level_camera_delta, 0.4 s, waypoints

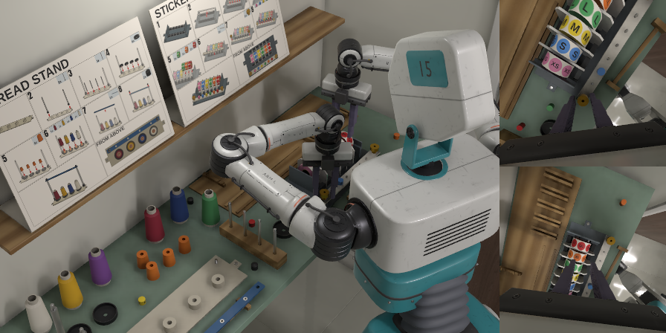R 242 1251 1582, 0 100 0, 88 0 -48, 36. L 178 1333 1406, 0 100 0, 100 0 0, 36. Base. Camera 1382, -1 66 75, 100 2 0

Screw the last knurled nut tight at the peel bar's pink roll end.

R500500500 L500500500500398500500 B500500500
